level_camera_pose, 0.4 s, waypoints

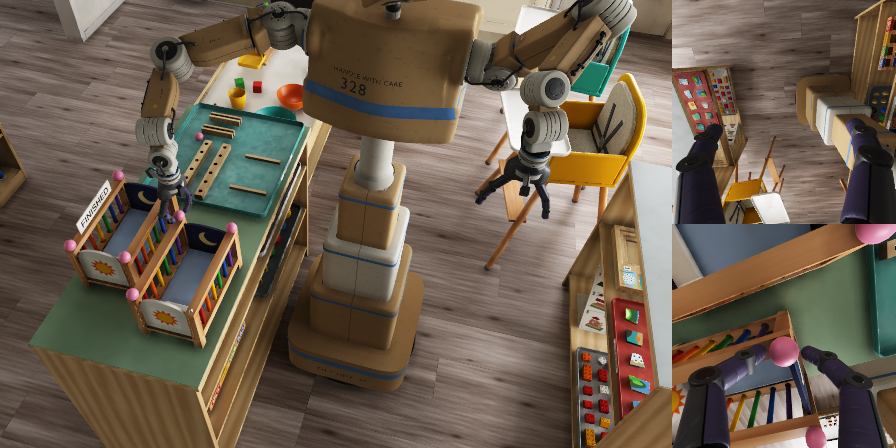R -406 1250 1097, 0 100 0, 57 0 82, 35, tips 0 -26 146, 0 26 147. L 436 955 884, 0 100 0, -96 0 27, 126, tips 0 75 146, 0 -74 147. Base. Camera 1439, 3 76 65, 100 -4 0
R399813524500600500557500582035t500500500i500500500 L609739471500600500404500527126t500500500i500500500 B500500500

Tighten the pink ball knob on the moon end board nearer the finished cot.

R399812524500600500467500595026t500504500i500495500
